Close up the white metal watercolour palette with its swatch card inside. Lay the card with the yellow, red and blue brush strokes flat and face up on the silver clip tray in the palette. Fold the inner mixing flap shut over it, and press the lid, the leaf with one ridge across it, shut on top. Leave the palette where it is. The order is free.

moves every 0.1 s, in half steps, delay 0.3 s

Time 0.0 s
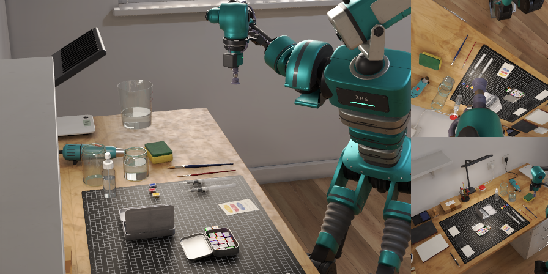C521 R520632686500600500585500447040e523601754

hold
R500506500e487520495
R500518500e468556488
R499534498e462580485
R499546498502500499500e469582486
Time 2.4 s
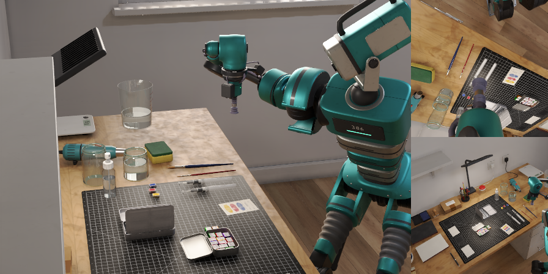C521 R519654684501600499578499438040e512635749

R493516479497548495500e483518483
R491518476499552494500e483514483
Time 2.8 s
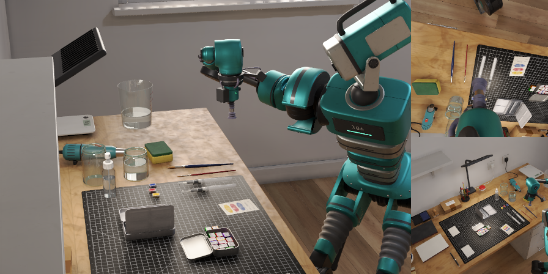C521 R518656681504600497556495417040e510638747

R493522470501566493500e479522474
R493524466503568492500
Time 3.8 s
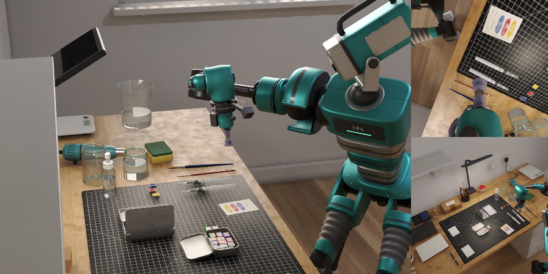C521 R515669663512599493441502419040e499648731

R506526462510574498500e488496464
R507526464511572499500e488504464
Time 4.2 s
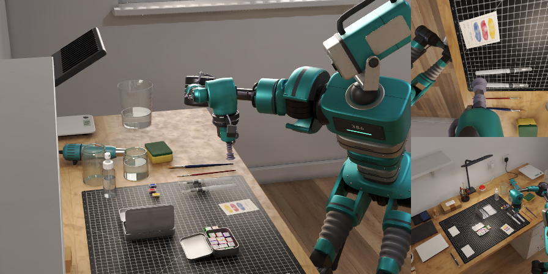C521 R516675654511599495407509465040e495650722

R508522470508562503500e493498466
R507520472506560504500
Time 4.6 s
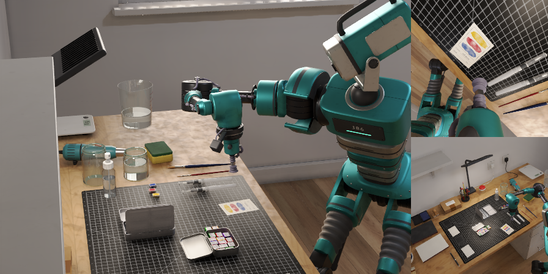C521 R518681645509600497403509524040e493651713

R508516479504548505500
R505514482503542505500
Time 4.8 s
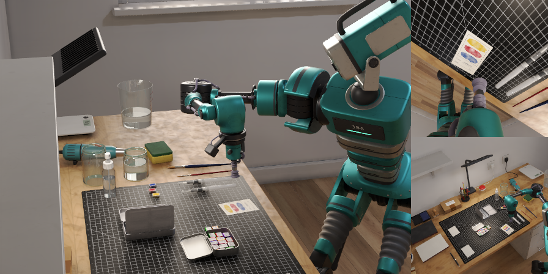C521 R519683643507600498411507545040e493651709

R504514485502536504500
R505510487502530504500e499496483
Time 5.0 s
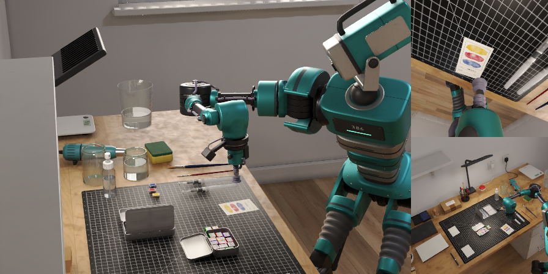C521 R520685640505600499421504561040e492651705

R504508489502524504500e500490485
R503506492501520502500
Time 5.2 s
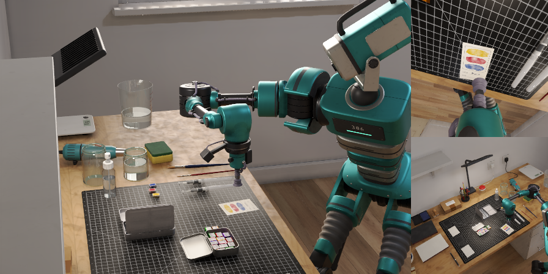C521 R520686638503600499429503570040e492651703

R502504495501514502500
R500502496501506502500
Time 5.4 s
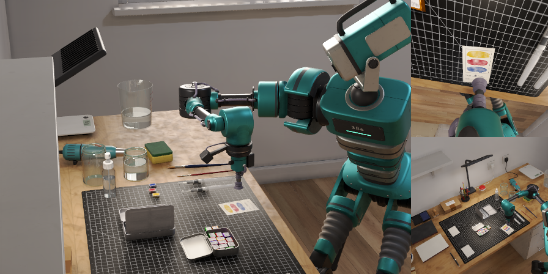C521 R521688637501600500440501580040e492650701

hold
R500500500
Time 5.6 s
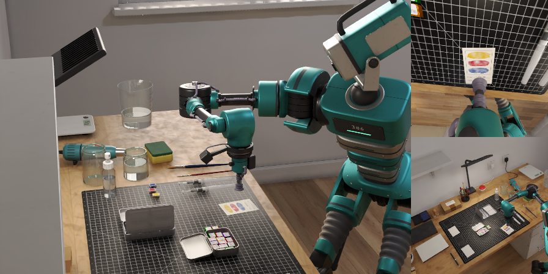C521 R521688636501600500444500583040e492650699

hold
hold
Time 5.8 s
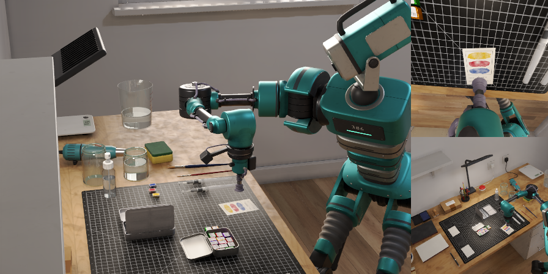C521 R521689635500600500447500585040e492650699

R500508500498502501500
R502520499
R500534500499500498500
R497544499
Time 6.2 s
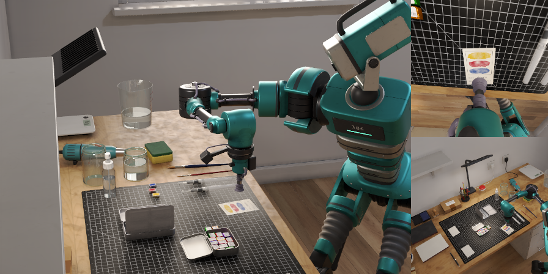C521 R521689635500600500447500585040e492650698

R497544499
R500536500
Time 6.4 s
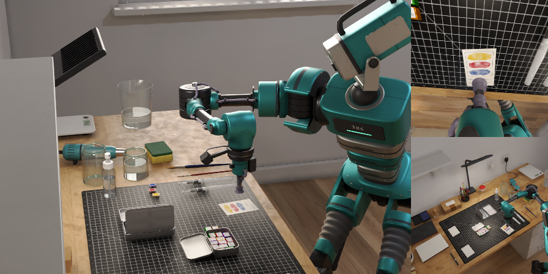C521 R521691635500600500448500585040e492651699

R500526500
R500516500
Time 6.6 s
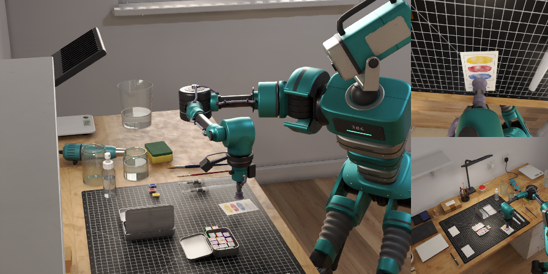C521 R521695635501600500447501585040e492652699

R500508500
hold
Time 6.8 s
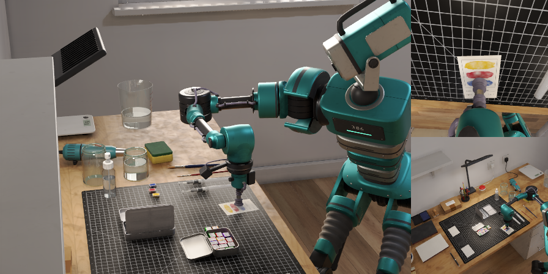C521 R521700635501600500447501585040e492654699

hold
R500502500500500500460
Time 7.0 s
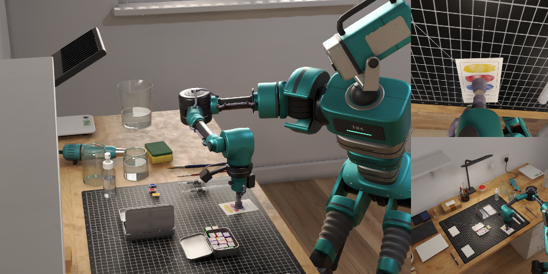C521 R521701635501600500447501585040e492655699

hold
hold
hold
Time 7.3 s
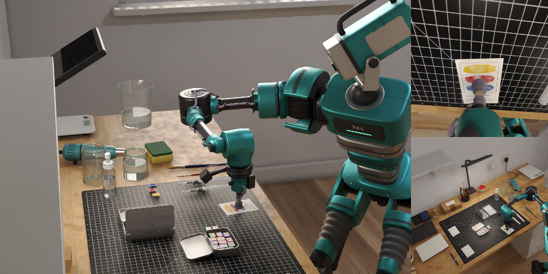C521 R521702635501600499447501585040e492655699

hold
hold
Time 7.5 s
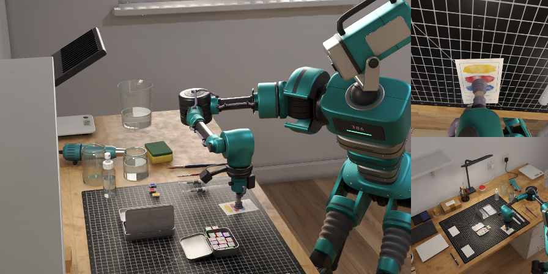C521 R521702635501600499447501585040e492655699

R500498500
R500488500
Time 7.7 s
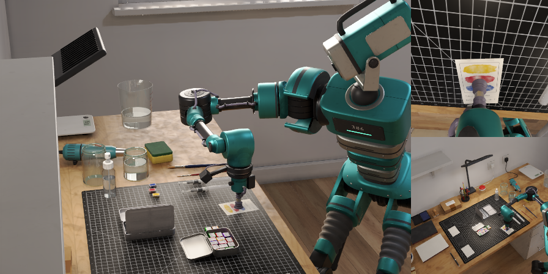C521 R521702635501600499447501585000e492655699

R498476501
R489460496500502500500
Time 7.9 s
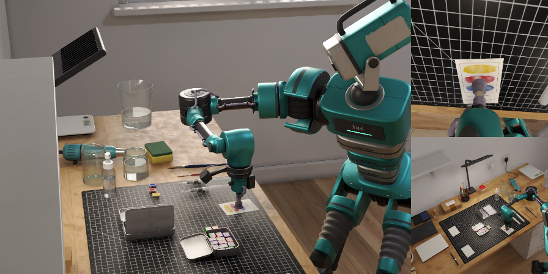C521 R521702635501600499447501585000e492655699

R475452489
R450466479501504502500e498482496
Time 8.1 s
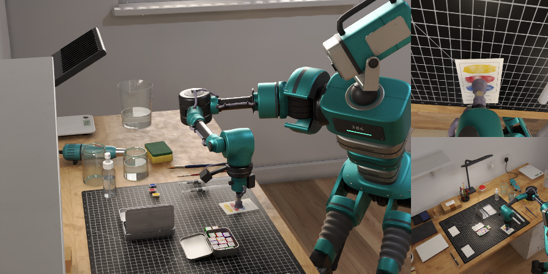C521 R521701635501600499447501585000e492654699

R428488468501506502500e498488492
R419498463500506500500
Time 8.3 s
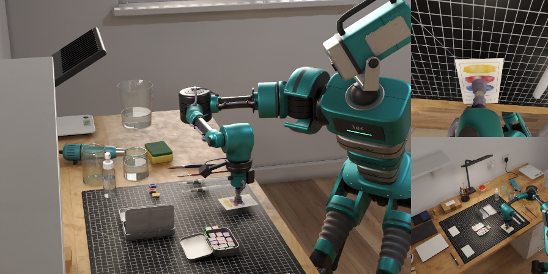C521 R520697635501600499448501585000e492653700

R416500462500506500500
R414502463
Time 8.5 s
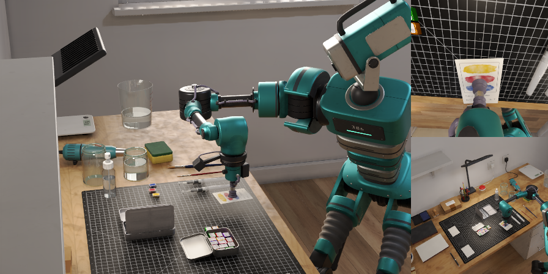C521 R517693633501600499448501586000e492651699

R414502463499506503500
R417502464499508503500
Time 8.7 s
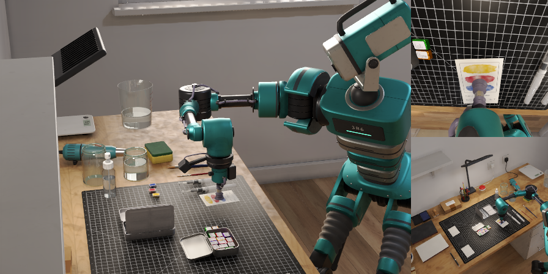C521 R506692628501600500451500587000e492651697

R417500464498506501500
R416502462498504501500
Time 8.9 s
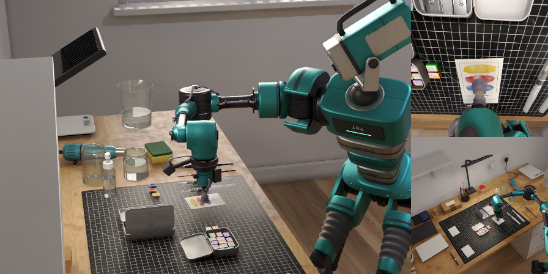C521 R499692625501600500452500588000e492651694

R419504463499506503500
R426506464
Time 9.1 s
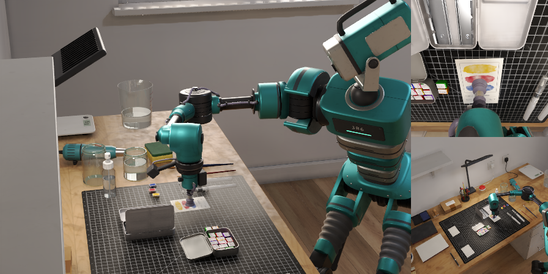C521 R487692620501600500455500589000e493651690

R438510467499502503500
R457512474
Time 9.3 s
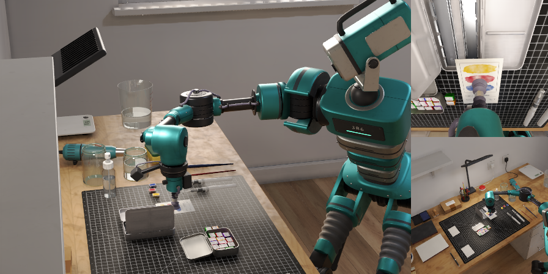C521 R478692616502600500456501590000e494651684

R475512483
R489508490
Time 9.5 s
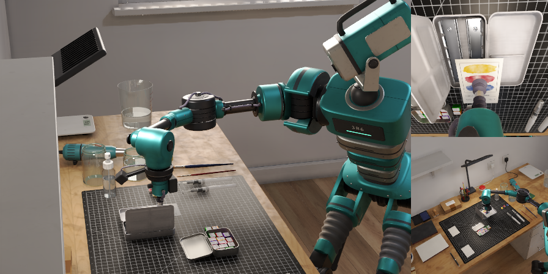C521 R472693613501600500458501591000e496651677

hold
hold
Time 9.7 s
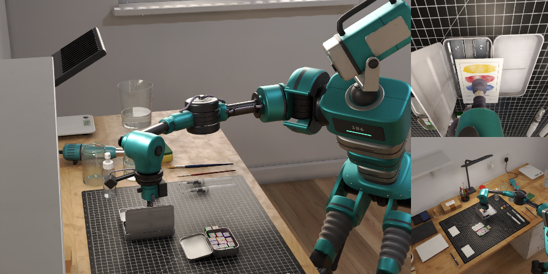C521 R465694609501600500459501591000e498651671

hold
R505504491502500499500
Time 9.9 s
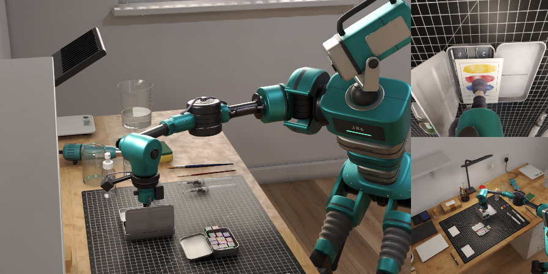C521 R464695608500600499459501591000e499651668

R508508483
R507512488
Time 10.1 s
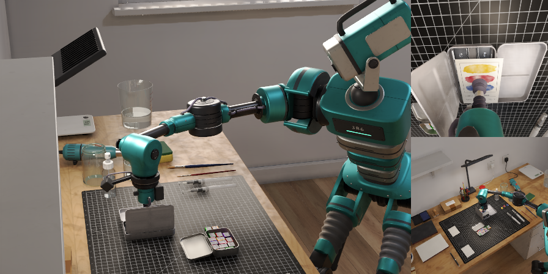C521 R464695607500600499459501591000e499651668

R503512496
R500512500
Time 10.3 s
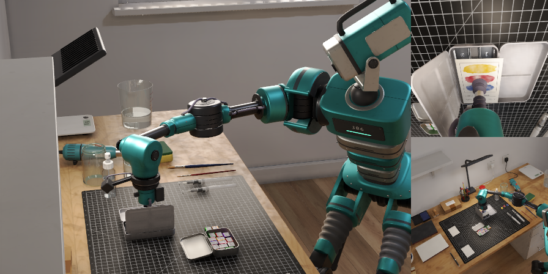C521 R464696606501600500458500591000e499651667

R500510500
R500506500
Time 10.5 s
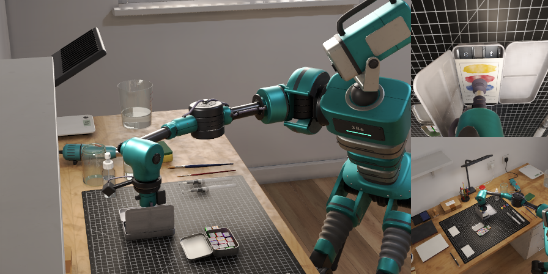C521 R465697605500600500458500591000e500651665

hold
hold
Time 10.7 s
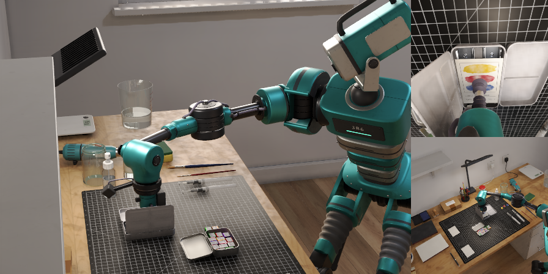C521 R465698605500600500458500591000e500652665

R500500500500500500530
hold
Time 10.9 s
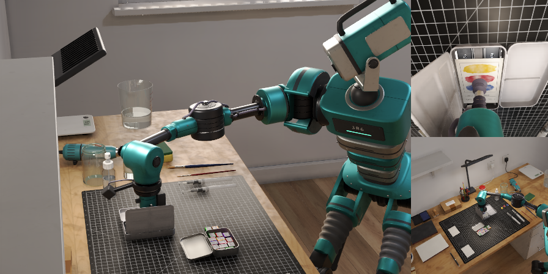C521 R465699605500600500458500591000e500652665

hold
hold
hold
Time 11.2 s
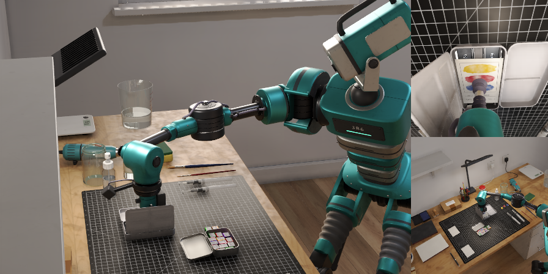C521 R465699605500600500458500591000e500652665

R500498500
R500492500
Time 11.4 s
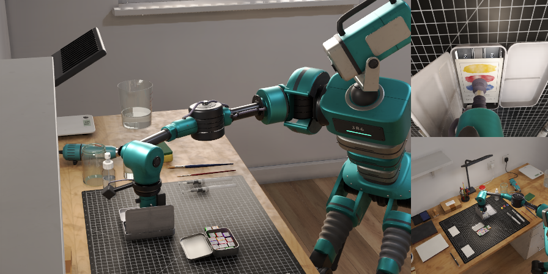C521 R465698605500600500458500591040e500652665

R500480500
R500466500
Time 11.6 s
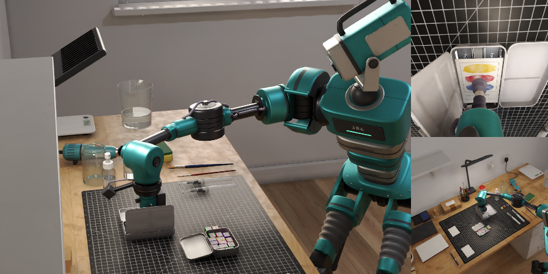C521 R465698605500600500458500591040e500652665

R511444506499500503500
R523426507500502504500
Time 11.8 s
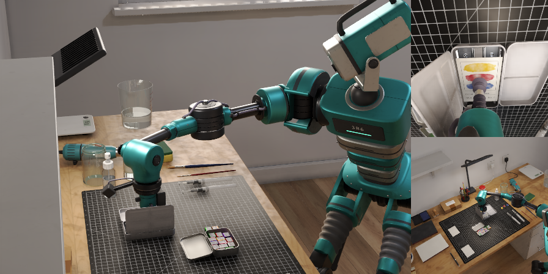C521 R465697605500600500458500591040e500652665

R528424498500502504500
R529434482500500504500
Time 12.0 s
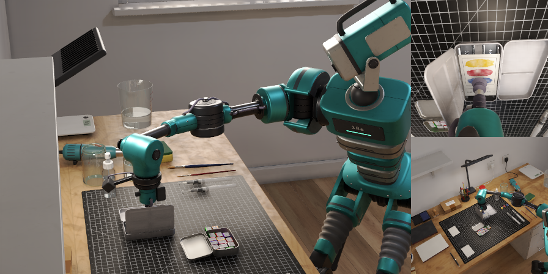C521 R465694605500600500458500591040e500650665

R534456460
R535480442501500502500
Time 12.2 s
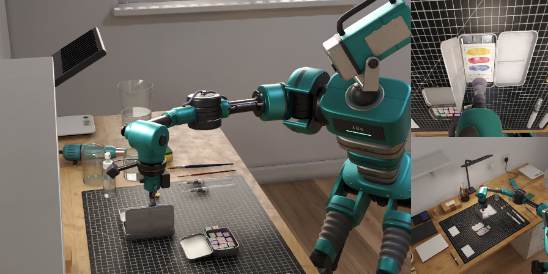C521 R468684606498600500459500591040e499647669

R525504440
R515524451
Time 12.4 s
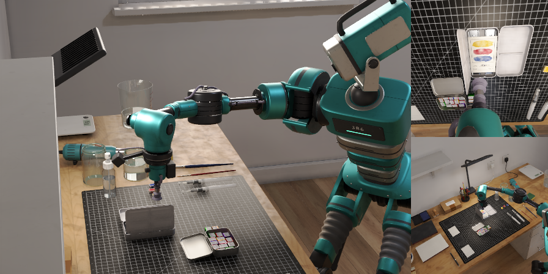C521 R471677603496600499459499591040e499643668

R506534475
R499534498
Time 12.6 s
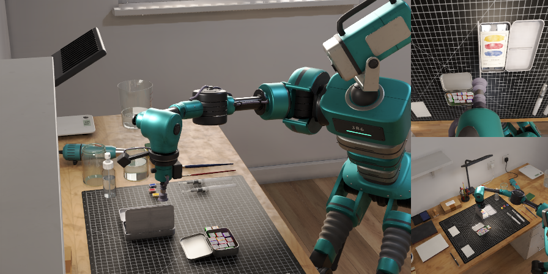C521 R475676596496600500459499591040e502641662

R496522520
R493510532
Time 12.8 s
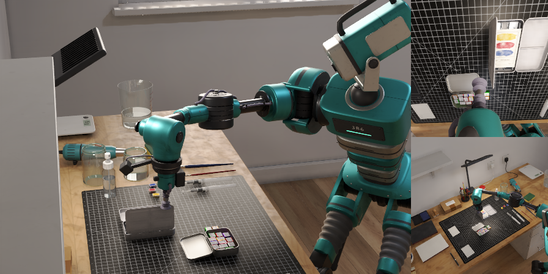C521 R477679592496600500459498591040e506642656

R491508542499500498500
R491514546500500496500
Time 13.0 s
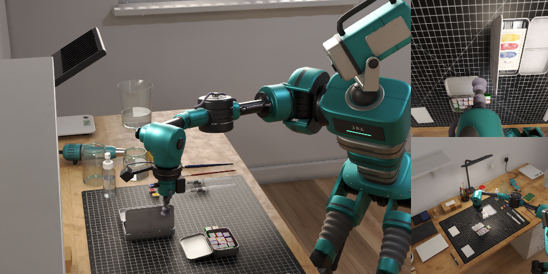C521 R476683593496600500459498591040e506644656

R491524546500500496500
R492532545500500496500
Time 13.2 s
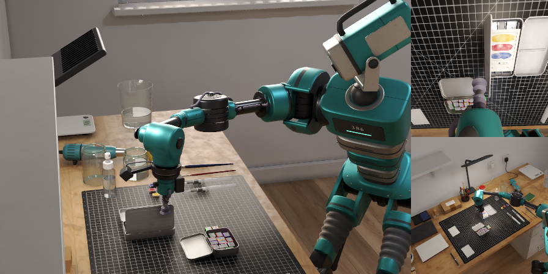C521 R475683597496600500459499591040e503645660

R492536548502500495500
R490534553
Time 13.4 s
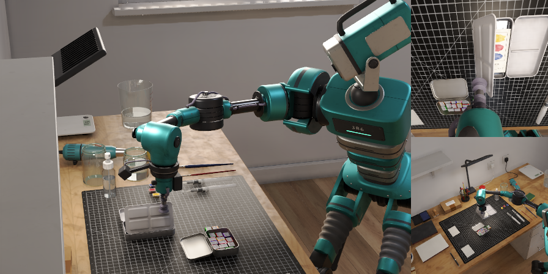C521 R474685602497600500459499591040e500646666

R488524563501500497500
R486512575e484500574
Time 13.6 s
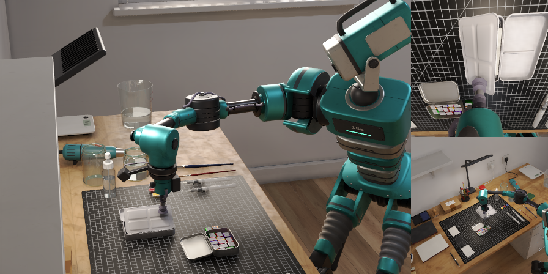C521 R473689607499600500459500591040e497648672

R488512574
R490516564
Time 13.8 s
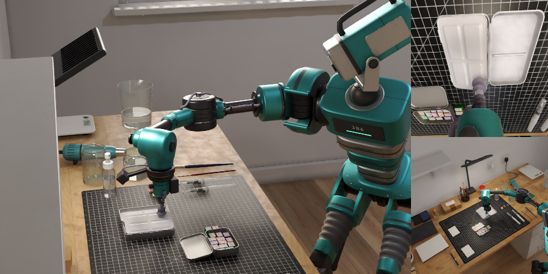C521 R472693613500600500459499591040e495651677

R491522542497500499500
R495526522495500498500
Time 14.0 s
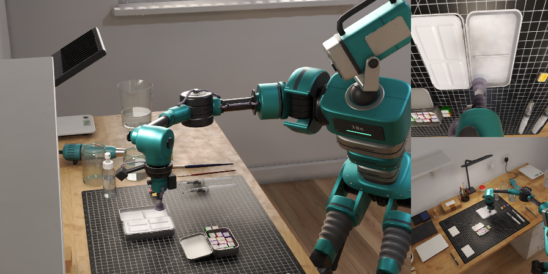C521 R470694622500600500459500591040e493651686

R499528507
R499522503
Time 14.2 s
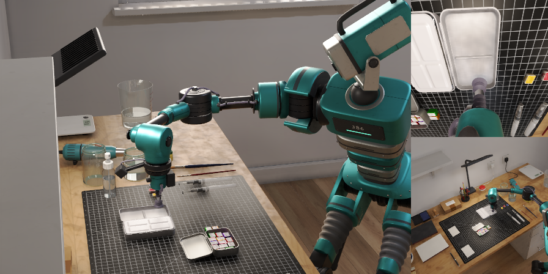C521 R469696628500600500459500591040e492651693

R500514500
hold
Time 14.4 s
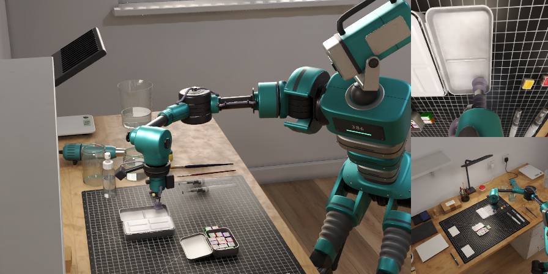C521 R469699630501600498459502591040e492652696

hold
hold
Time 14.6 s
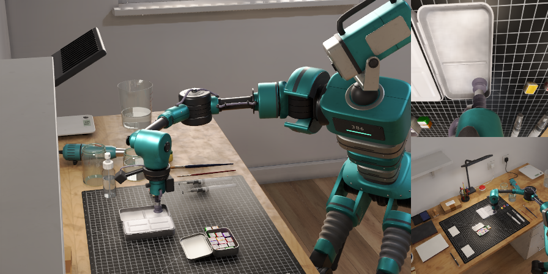C521 R469701630501600498459502591040e492653696

R500500500500500500460
hold
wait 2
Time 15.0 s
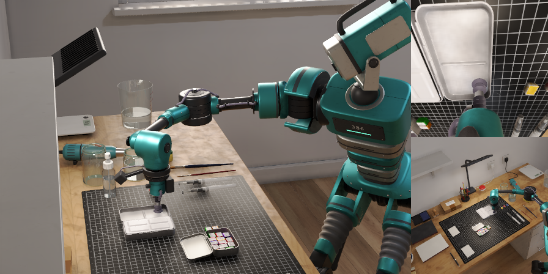C521 R469701630501600498459502591040e492654696

hold
hold
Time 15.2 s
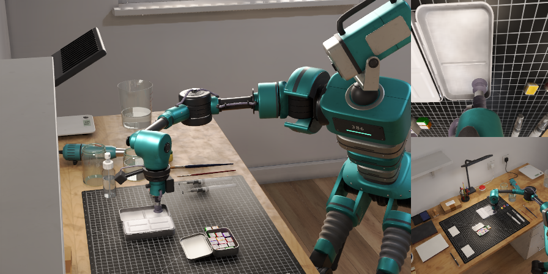C521 R469701630501600498459502591040e492654696

R500496500510500502500
R501488502524500504500
